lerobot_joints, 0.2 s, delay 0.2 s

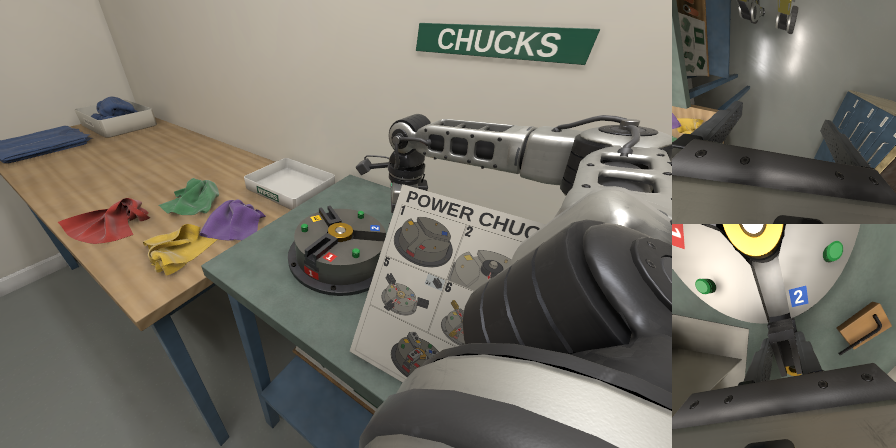R joints 113 97 -121 87 -93 83 -39, 315 -586 958, -1 -1 -100, 50 -87 0, 32. L joints 154 38 -118 95 138 -102 50, 357 188 1307, 0 0 -100, 0 100 0, 110. Torso joints 469. Base. Head -53 36. Camera 94 -70 1358, 49 -65 -58, -79 -61 0
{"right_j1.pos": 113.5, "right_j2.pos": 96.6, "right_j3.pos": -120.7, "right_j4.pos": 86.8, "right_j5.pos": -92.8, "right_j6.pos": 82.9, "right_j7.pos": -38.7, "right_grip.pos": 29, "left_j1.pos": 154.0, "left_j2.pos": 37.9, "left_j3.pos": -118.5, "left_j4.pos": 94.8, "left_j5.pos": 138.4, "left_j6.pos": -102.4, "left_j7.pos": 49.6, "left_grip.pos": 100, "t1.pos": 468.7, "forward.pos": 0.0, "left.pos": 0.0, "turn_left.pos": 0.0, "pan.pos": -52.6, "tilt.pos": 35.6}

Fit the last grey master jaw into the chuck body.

{"right_j1.pos": 112.3, "right_j2.pos": 95.9, "right_j3.pos": -121.8, "right_j4.pos": 86.6, "right_j5.pos": -92.4, "right_j6.pos": 80.9, "right_j7.pos": -38.3, "right_grip.pos": 20, "left_j1.pos": 154.0, "left_j2.pos": 38.1, "left_j3.pos": -118.5, "left_j4.pos": 94.9, "left_j5.pos": 138.3, "left_j6.pos": -102.4, "left_j7.pos": 49.6, "left_grip.pos": 100, "t1.pos": 469.0, "forward.pos": -0.2, "left.pos": 0.0, "turn_left.pos": 0.0, "pan.pos": -52.6, "tilt.pos": 35.5}
